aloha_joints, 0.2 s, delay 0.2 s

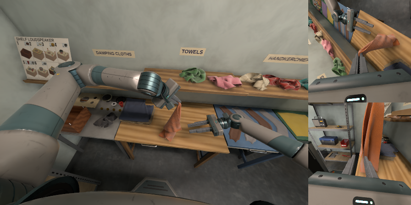R joints 36 60 -64 97 140 -57 -91, 477 -194 1009, -9 94 -34, 99 5 -14, 34. L joints 85 24 -86 130 52 -70 -32, 526 -85 1199, 41 -53 -74, -46 59 -67, 3. Torso joints 889. Base. Camera 135 6 1613, 67 7 -74, 10 -100 0
[1.475, 0.421, -1.500, 2.266, 0.914, -1.227, -0.554, 0.02, 0.630, 1.041, -1.109, 1.691, 2.440, -0.988, -1.582, 0.27, 0.889, 0.000, 0.000, 0.000]

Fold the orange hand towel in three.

[1.476, 0.419, -1.500, 2.267, 0.914, -1.227, -0.554, 0.00, 0.727, 0.975, -1.193, 1.744, 2.262, -0.934, -1.376, 0.27, 0.889, 0.000, 0.000, 0.000]
